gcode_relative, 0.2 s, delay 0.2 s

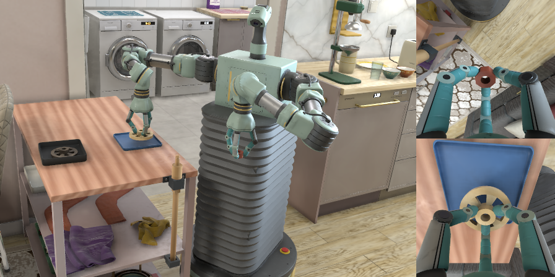R 281 -374 60, 0 0 -100, -50 87 0, 30, tips 0 -23 146, 20 11 145, -19 11 146. L 393 131 143, 0 0 -100, -67 74 0, 30, tips 0 24 146, 21 -11 146, -19 -10 144. Base. Camera 1716 757 784, -81 -46 -38, -51 85 7

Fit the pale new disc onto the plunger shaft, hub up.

T1 G91 G1 X15.5 Y28.3 Z20.7 A0.0 B0.0 C0.0 S15.2
T2 G91 G1 X0.0 Y0.0 Z0.0 A0.0 B0.0 C0.0 S14.8
